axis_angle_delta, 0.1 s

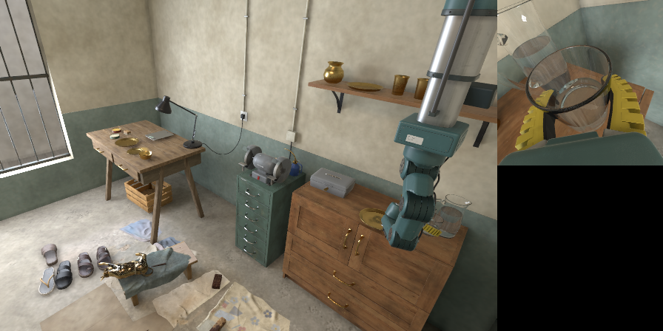R 323 -96 908, 64 -66 -39, -72 -69 0, 70. Base. Camera -1123 -174 1781, 65 60 -46, 69 -72 4

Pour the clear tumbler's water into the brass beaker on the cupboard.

position: 0.0 0.0 0.1; rotation: 0.61 -0.61 0.50 0.1; gripper: 6.0
base: 0.0 0.0 0.0
